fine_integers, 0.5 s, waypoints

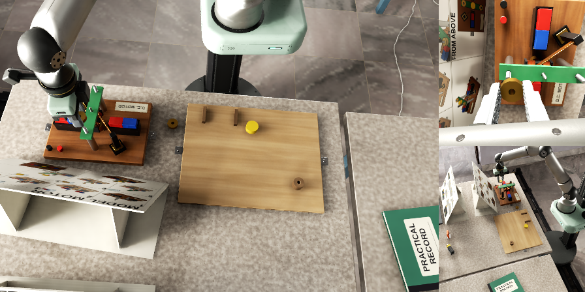R 464 -407 170, 0 0 -100, -100 -3 0, 27. Base. Camera 911 -157 923, -43 8 -90, 5 100 6
46395,-40707,16982,-22523,21884,84,2709,0,0,0

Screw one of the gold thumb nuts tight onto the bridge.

46880,-40572,15344,-25160,18808,93,24,-1,-15,0
